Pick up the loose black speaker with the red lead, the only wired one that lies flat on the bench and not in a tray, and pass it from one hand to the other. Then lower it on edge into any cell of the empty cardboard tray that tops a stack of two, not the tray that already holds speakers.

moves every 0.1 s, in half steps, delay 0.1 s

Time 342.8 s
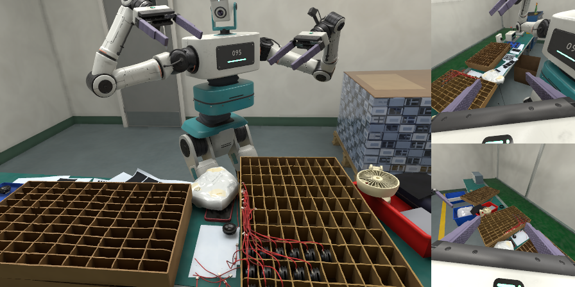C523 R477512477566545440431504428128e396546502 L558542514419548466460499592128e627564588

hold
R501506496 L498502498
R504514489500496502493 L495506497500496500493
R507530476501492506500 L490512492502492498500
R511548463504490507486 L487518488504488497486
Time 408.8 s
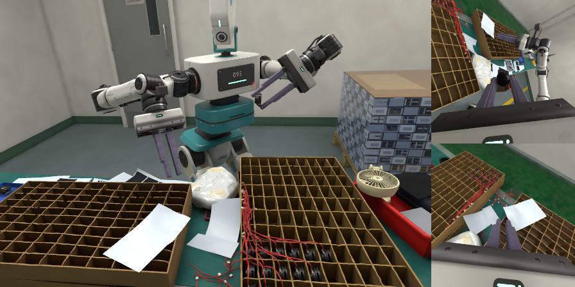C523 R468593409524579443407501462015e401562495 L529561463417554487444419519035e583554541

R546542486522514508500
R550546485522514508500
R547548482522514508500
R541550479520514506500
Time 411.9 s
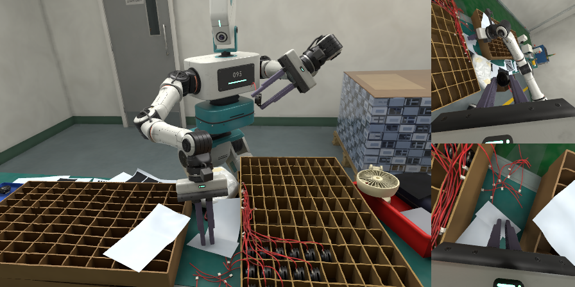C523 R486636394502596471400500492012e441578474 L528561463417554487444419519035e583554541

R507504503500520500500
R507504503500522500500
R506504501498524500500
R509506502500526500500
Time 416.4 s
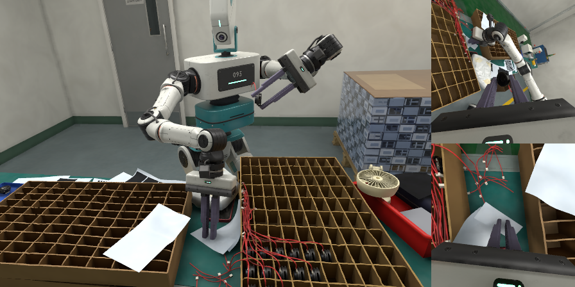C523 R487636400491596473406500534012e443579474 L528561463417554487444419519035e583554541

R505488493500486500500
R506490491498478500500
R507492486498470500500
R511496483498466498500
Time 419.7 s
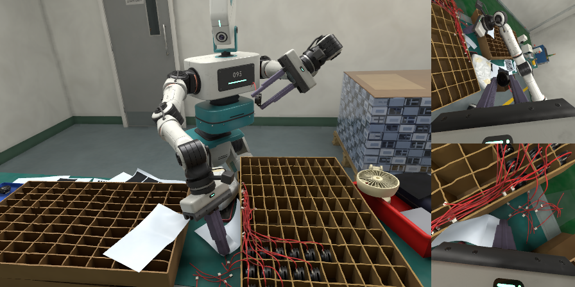C523 R497636385524594478431500428000e456573471 L528561463417554487444419519035e583554541

R500506492500524502500
R500506492500526500500
R498506492500528500500
R496506493500532500500
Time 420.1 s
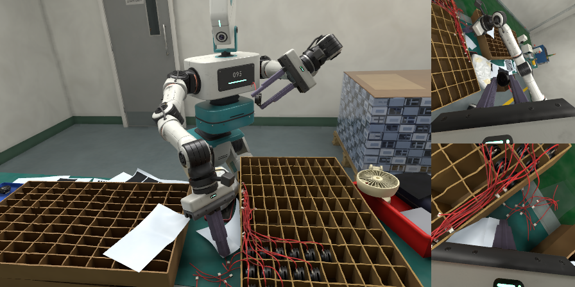C523 R497636384520595474420500441000e456574471 L528561463417554487444419519035e583554541

R498506490500534500500
R498504490500534500500
R496504491498534500500
R496506493498536502500
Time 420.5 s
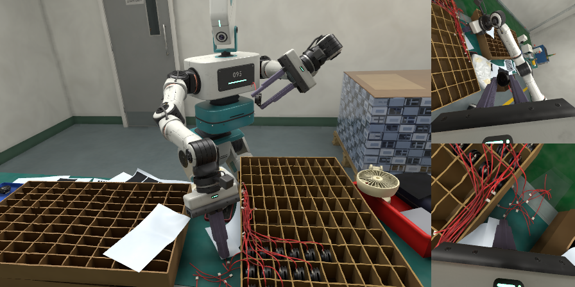C523 R496636383513595470407501462000e458573471 L529561463417554487444419519035e583554541

R497504495500538500500
R499504494500536500500
R497504496500536500500
R498504498500536500500
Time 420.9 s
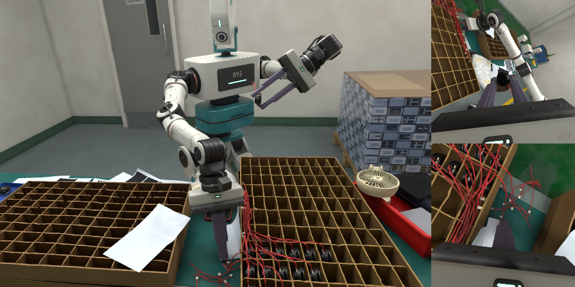C523 R496636382504595468401501488000e462572471 L528561463417554487444419519035e583554541

R498506498498534502500
R500506498498532502500
R500504498500532500500
R500504498500530500500
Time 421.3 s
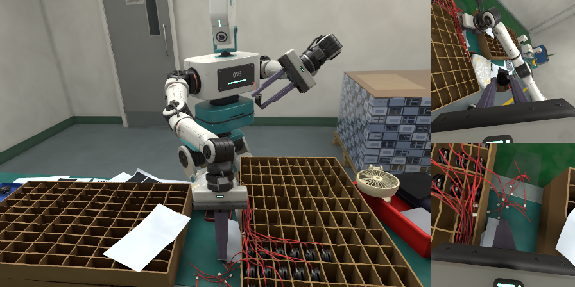C523 R495636382496595468401500513000e469571472 L528561463417554487444419519035e583554541

R500506498500526500500
R500504498500522500500
R498504500498520500500
R498504500498514500500
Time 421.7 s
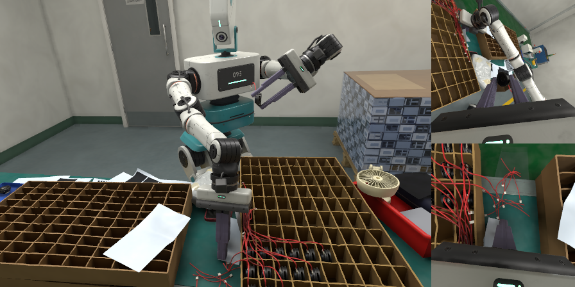C523 R495636382490595470405500531000e478568473 L528561463417554487444419519035e583554541

hold
hold
R500502500e513496503
R500498502e504498501
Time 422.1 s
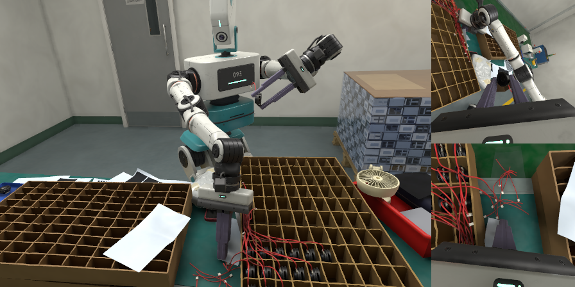C523 R495636382489595469406500535000e479567473 L528561463417554487444419519035e583554541

R503492504e472508494
R498484509500498500506
R496478521500492500500
R494476532500486500509
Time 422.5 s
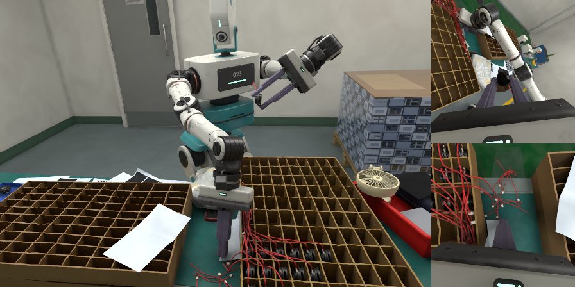C523 R495634383489595469406500534000e467570471 L529561463417554487444419519035e583554541

R491476543502480500500
R490476551502474500504
R489476555502472500500
R489476555502472500503
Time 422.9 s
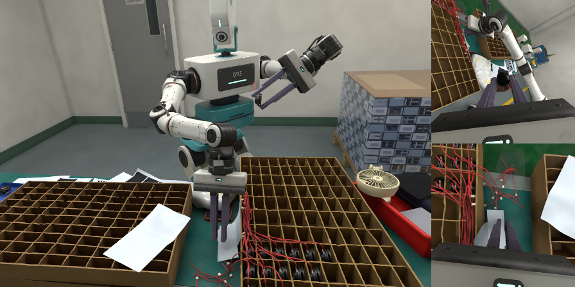C523 R493628393494594467402500518012e447573472 L528561463417554487444419519035e583554541

R492478551502476500500
R493480544502480500500
R496486529502484500500
R497492517502490500500
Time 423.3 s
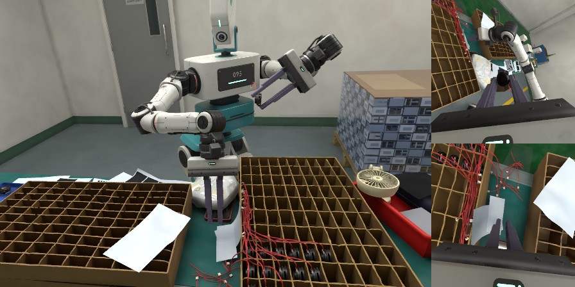C523 R491624403499594467400500501015e436573475 L528561463417554487444419519035e583554541

R500498508
hold
R500500500
hold
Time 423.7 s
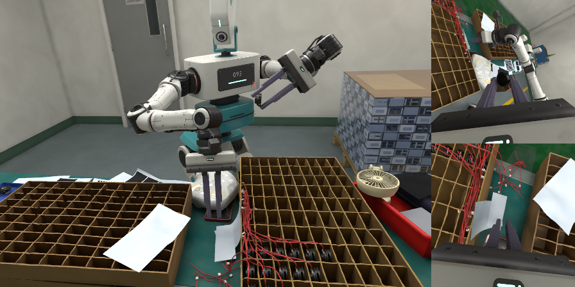C523 R491623405500594467400500499015e435573475 L528561463417554487444419519035e583554541

hold
hold
hold
hold
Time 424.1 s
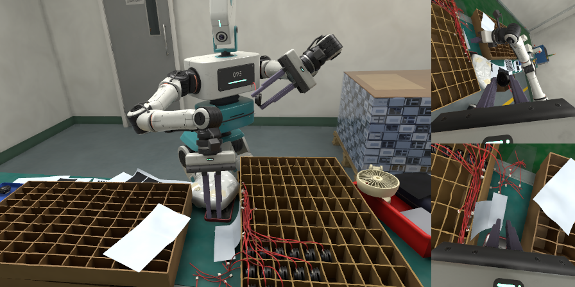C523 R491623405500595467400500499015e435573475 L528561463417554487444419519035e583554541

hold
hold
R504490501502500500503
R509480504502500500505
R516462507502502500500
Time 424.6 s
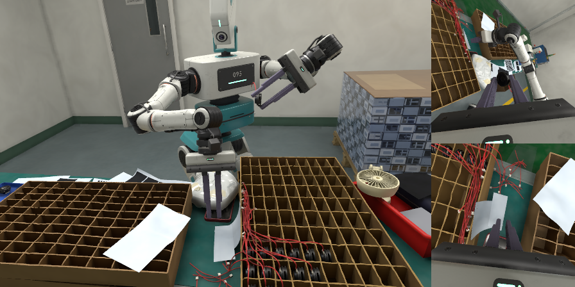C523 R492622405500595468400500499015e436572474 L528561463417554487444419519035e583554541

R522450508504504501507
R529450500506506501500
R532460489506506501500
R538470476506506499500
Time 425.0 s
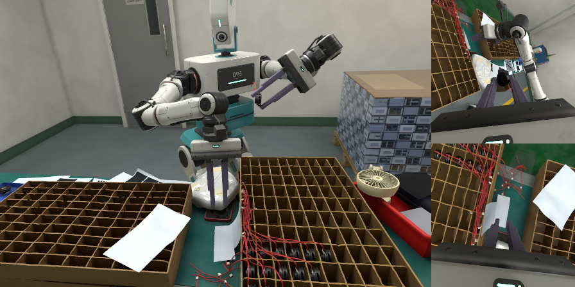C523 R497612405499596472400500502022e445568472 L529561463417554487444419519035e583554541

R540478467506506499500
R538486466504504501500
R535496470502502502500
R525508483500502500500
